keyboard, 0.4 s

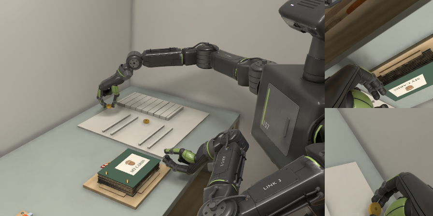R -189 612 1309, 0 100 0, -100 0 -1, 18, tips 15 28 125, 24 62 126, 7 61 126, -10 40 60, -21 40 54. L 56 589 903, -91 0 42, -4 -99 -10, 14, tips 15 -32 124, 24 -61 125, 6 -61 125, -10 -40 66, -22 -40 59. Base. Camera 1528, 3 42 90, 100 -7 0

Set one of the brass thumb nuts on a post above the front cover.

R> d19 r12 s104 q17 x16 thumb 1 4 -1 index 0 -2 -1 middle 0 -2 -1 ring 0 1 -1 little -1 1 -2
